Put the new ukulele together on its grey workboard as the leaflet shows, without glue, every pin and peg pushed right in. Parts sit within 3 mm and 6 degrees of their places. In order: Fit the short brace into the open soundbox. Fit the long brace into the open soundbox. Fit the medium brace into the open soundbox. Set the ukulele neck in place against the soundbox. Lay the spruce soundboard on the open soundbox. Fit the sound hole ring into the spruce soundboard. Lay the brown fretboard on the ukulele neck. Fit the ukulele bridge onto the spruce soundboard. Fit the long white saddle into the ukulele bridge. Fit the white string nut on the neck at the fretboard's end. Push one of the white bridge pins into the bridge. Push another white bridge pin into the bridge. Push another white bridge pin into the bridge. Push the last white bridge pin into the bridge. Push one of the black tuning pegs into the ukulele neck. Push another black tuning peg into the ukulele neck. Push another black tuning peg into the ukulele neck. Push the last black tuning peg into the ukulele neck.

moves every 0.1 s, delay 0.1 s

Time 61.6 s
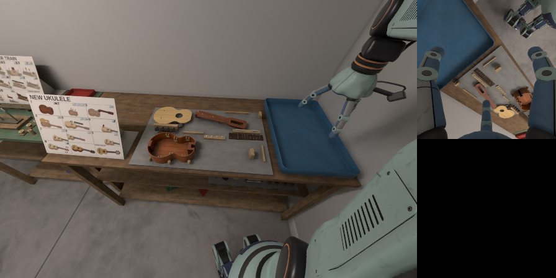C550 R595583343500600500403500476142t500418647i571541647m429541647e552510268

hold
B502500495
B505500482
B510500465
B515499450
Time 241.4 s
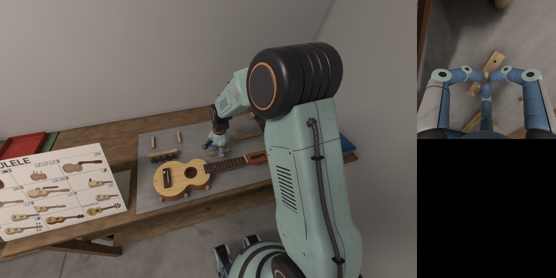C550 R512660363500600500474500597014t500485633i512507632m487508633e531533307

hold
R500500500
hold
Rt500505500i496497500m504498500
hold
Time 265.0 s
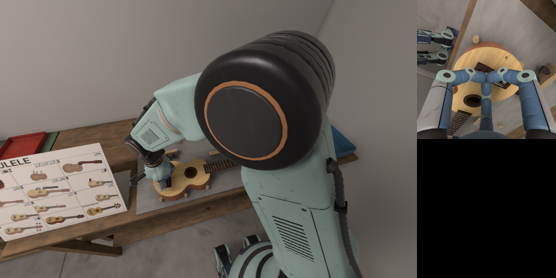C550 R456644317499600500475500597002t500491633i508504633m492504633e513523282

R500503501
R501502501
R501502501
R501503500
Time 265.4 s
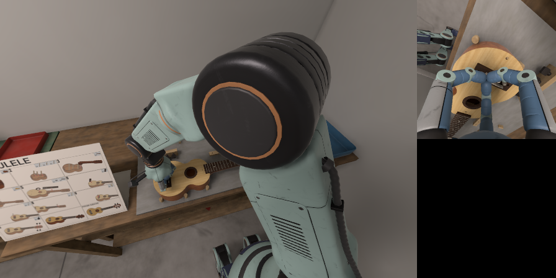C550 R456645317499600500475500597002t500491633i508504633m492504633e512524282

R500503500
R500504500
R500504500
R500504500
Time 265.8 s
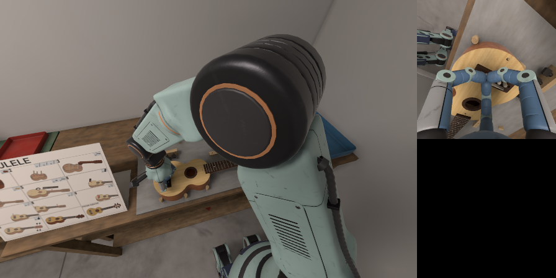C550 R456647317499600500475500597002t500491633i508504633m492504633e512524283

R500503500
R500502500
hold
hold
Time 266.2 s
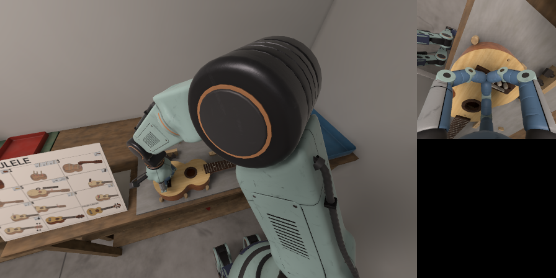C550 R456648317499600500475500597002t500491633i508504633m492504632e511524283

Rt500503497m503497497
Ri496498497m504497497
Rt500504497
hold
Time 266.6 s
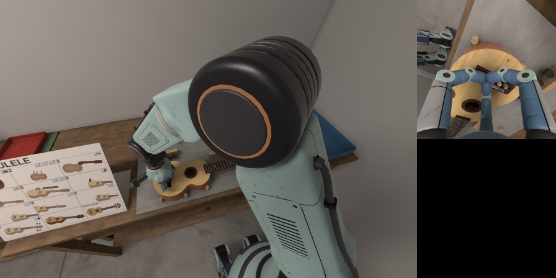C550 R456648317499600500475500597002t500491632i508504633m492504632e511524283

hold
Rt500503498m503497498
Rt500504498
Rm504497497
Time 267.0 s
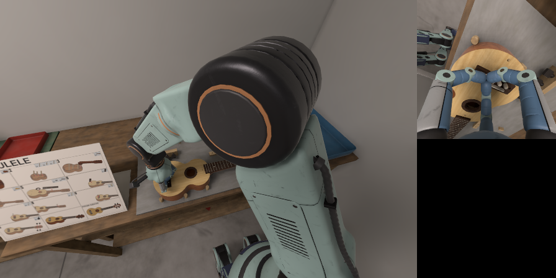C550 R456648317499600500475500597003t500491633i508504633m492504632e511524283

hold
hold
Rt500503498i496498498m503497498
Rt500501499i498499499m501499499
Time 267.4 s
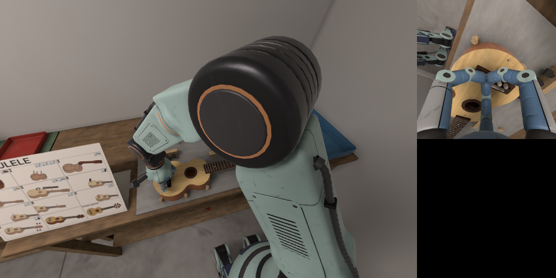C550 R456648317499600500475500597002t500491633i508504633m492504632e511524283

Rt500499500i501500500m499500500
Rt500497500i502501500m498501500
Rt500495500i504503500m496503500
Ri504503500m496503500
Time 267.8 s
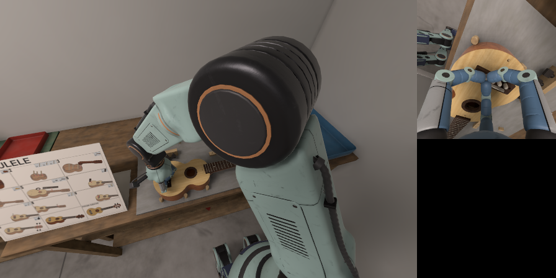C550 R456648317499600500475500597005t500489633i509505633m491504632e511525283

Ri503502500m496502501
Rt500499500m497502501
Rm497501501
hold
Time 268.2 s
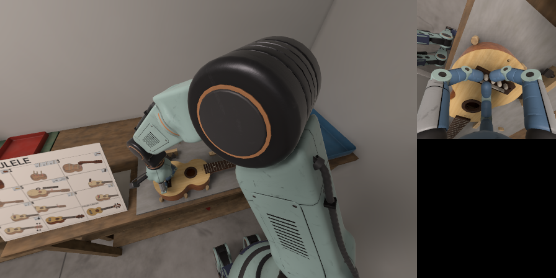C550 R456648317499600500475500597013t500485633i512507633m488507631e511525283

Rm497501502
R500496500
R500490500
R500487500m500500501
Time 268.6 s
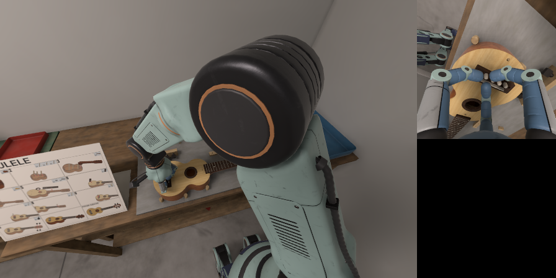C550 R456646317499600500475500597014t500485633i513507633m486507633e512524283

R500486499m502500500
R500489500
R500495500
hold
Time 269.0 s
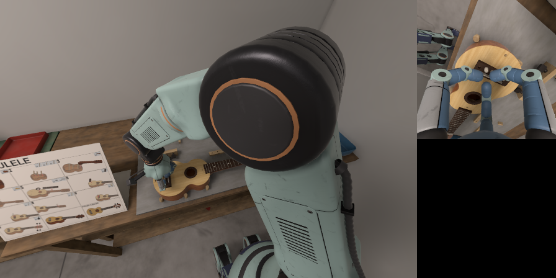C550 R456641317499600500475499597014t500485633i513507633m487507633e514522281

hold
Rt500486505i494497501m505497501
Rt500479510
Rt500479509i495497501m506497501
Rt500477506i499499502m502499502
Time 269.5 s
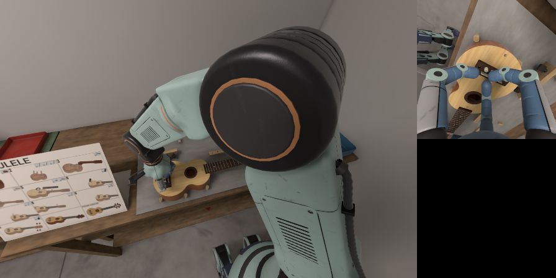C550 R456641317499600500475500597018t500469640i508505634m491505634e514522281

Rt500476504i501500503m500500503
Rt500475502i501501504m499501504
Rt500475499i502501503m498501503
Rt500475496i502501503m498501503
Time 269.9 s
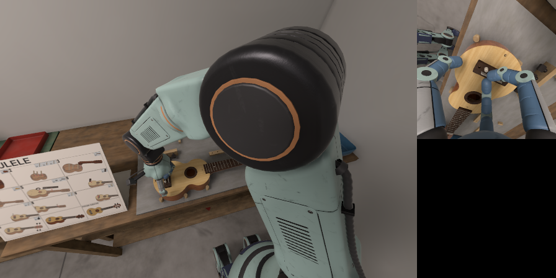C550 R456641317499600500475500597038t500439646i509505638m491505638e514522281

Rt500475494i503502504m497501504
Rt500480493m497501504
Ri503502504m497502504
Rt500493496i503502503m497502503
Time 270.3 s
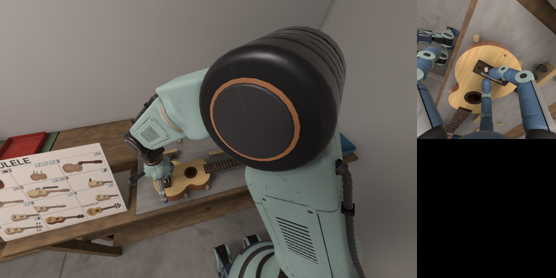C550 R456641317499600500475500597061t500412640i512507642m488507642e514522281

R500499500t500495498i503502503m496502503
R499492501500497500500i503502503
R498485503500491500500t500495499i502501502m498501502
R494489509500476500500t500495498
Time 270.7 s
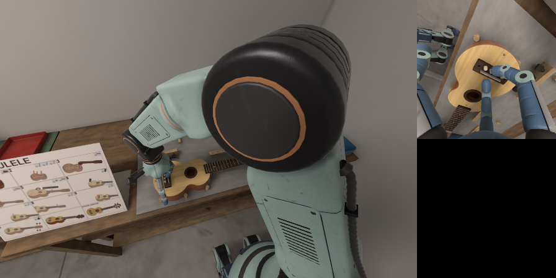C550 R456639317499600500472500596073t500404636i516510646m484509646e515522281

R490497515500462500500t500495498
R488502518500453500500t500494497
R487503520501448500500t500495497
R487503520501447500500t500494497
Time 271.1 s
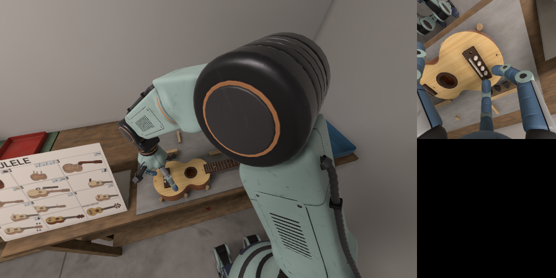C550 R451638325499600499416500555079t500396633i517510647m483509647e511525284

R487504519501447500500t500494496
R487504519501446500500t500494496
R487503520501447500500t500493494
R487503520501448500500t500493493
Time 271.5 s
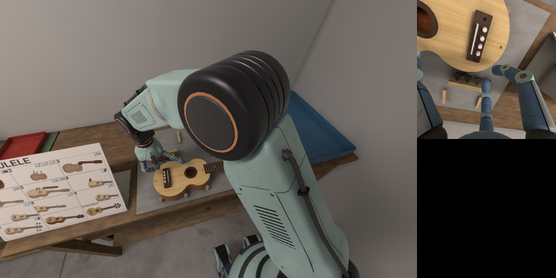C550 R445639334500600499403499477085t500388627i517510647m483509647e506531290

R487504519501448500500
R486504519501446500500
R486503520500447500500t500498498
R487503520500447501500t500498498
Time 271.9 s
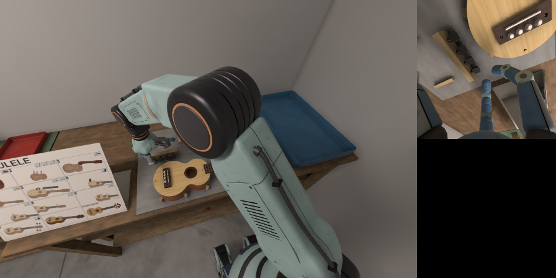C550 R440641341500600499441499419088t500383623i517510647m483509647e502536293

R488505519501448501500t500499499
R489513517501453500500t500501501
R490520515500461500500
R494522509500478501500
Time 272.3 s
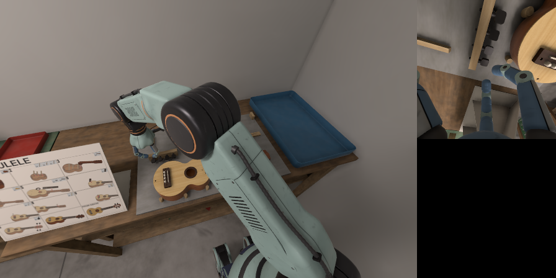C550 R435646350501600498518498402088t500382622i517510647m483509647e496548300

R498519503501492501500t500499500
R500510500
hold
R500500500500500500500t500501500
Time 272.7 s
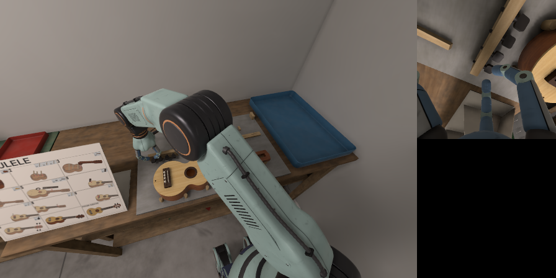C550 R434651351500600499525499403088t500382622i517510647m483509647e494550301

Rt500500501
Rt500498498
R499501499501500497500
R498502499502501494500t500499499
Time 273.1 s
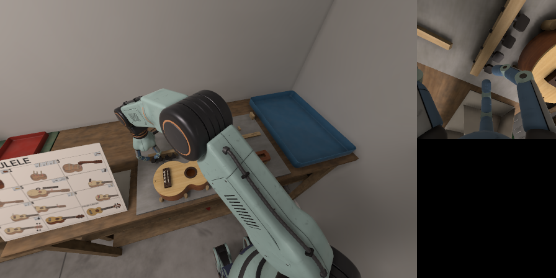C550 R434652351502600499525499403089t500382621i517510647m483509647e494551301

R497503499502502492500t500501501
R498504499502502490500t500501501
R498506500503502490500
R498508500503502493500t500499499
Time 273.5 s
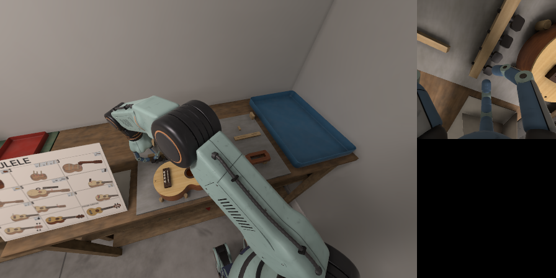C550 R433653351514599502522499403088t500383622i517510647m483509647e490555300

R499508499501501496500
R499507500
R500505500t500501501
hold
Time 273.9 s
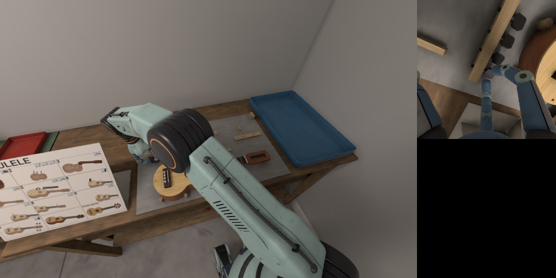C550 R433656351519598503521499402088t500382621i517510647m483509647e486561300

hold
Rt500503504i495497501m505497501
Rt500499499i494497500m506497500
Ri493496499m507496499
Rt500499499i491495497m509495497
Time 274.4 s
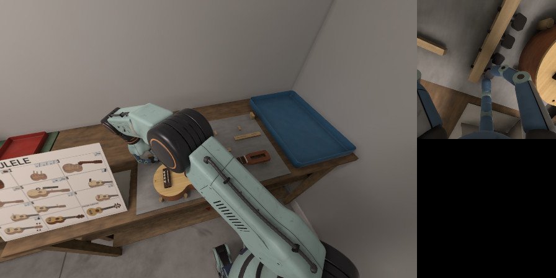C550 R433656351519598503521499402083t500383623i513508648m487507648e486560301

Ri491495496m510495496
hold
hold
Rm509497496
hold
Rt500499499
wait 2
R500499501
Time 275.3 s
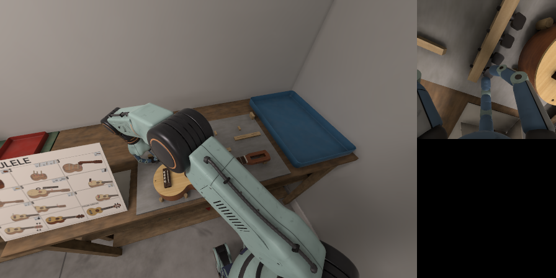C550 R433656350519598503521499402082t500382622i513506648m487506648e486560301

hold
R500499500
hold
R501500496499500500500
